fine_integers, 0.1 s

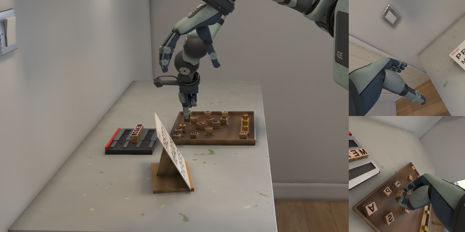R 475 -339 69, -2 2 -100, -13 -99 -1, 8, tips 13 23 104, 13 50 105, 5 38 53, -8 36 47. L 521 214 328, 0 0 -100, -100 0 0, 81, tips 13 10 103, 18 -89 104, 3 -89 105, -11 -90 102. Base. Camera 642 1304 540, -8 -96 -28, -100 9 -4
47488,-33872,6860,-31191,2074,369,831,1275,2295,10430,1302,5018,10542,529,3756,5293,-836,3571,4673,52052,21369,32846,22208,-22203,-21,8060,1262,1028,10332,1775,-8899,10427,337,-8948,10526,-1056,-9014,10208,0,0,0

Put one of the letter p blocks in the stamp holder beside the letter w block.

51209,-31206,6897,-30966,-4446,485,0,1441,3759,10037,1516,3567,10011,521,3751,5357,-834,3575,4665,52063,21345,32842,22203,-22200,-24,8060,1260,1027,10332,1776,-8899,10427,337,-8948,10526,-1057,-9014,10208,3,6,3
